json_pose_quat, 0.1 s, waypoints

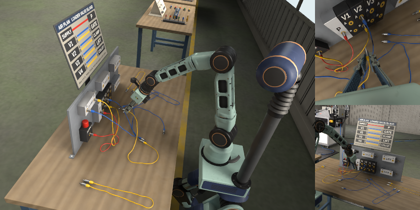R 530 -169 121, 46 -14 -88, -28 -96 1, 12. Base. Camera 290 886 955, 6 -81 -59, -98 -15 11
{"arm": {"position": [0.530, -0.169, 0.121], "rotation": [0.040, 0.959, -0.136, 0.246], "gripper": 0.012}, "base": [0.000, 0.000, 0.000]}

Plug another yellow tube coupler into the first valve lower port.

{"arm": {"position": [0.603, -0.178, 0.094], "rotation": [0.013, 0.968, -0.031, 0.249], "gripper": 0.000}}
